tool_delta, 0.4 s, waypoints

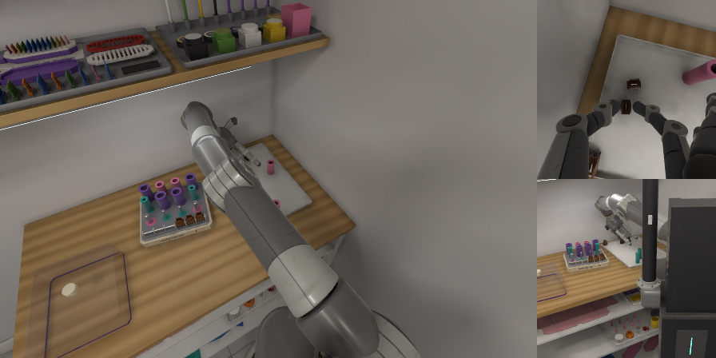R -139 727 771, 36 89 29, 65 -2 -76, 21, tips 0 -24 176, 30 125 156, 0 21 179, -30 124 157. Base. Camera 778, 0 75 66, 100 0 0

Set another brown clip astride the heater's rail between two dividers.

R496500507500500500490t500504500i500500501m500494499r500499501 B500500500
